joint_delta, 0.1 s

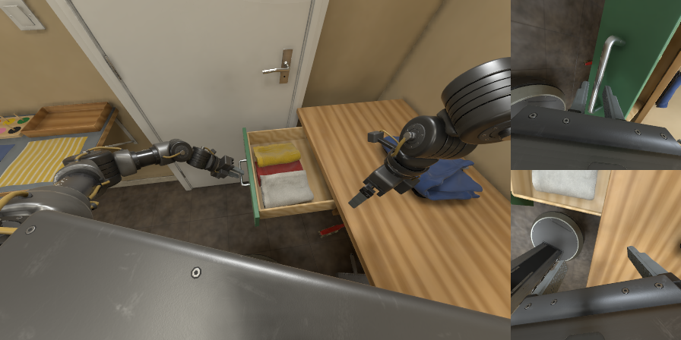R joints 116 38 -112 137 -71 10 142, 389 -245 971, 0 0 -100, 70 -71 0, 110. L joints 46 45 -74 90 -36 0 -44, 525 179 717, 23 -67 -71, 24 -66 71, 27. Torso joints 708. Base. Head 12 56. Camera 120 15 1391, 55 12 -83, 21 -98 0

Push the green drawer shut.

R500500500500500500500501 L499493498491503499496500 B500500500 E500499
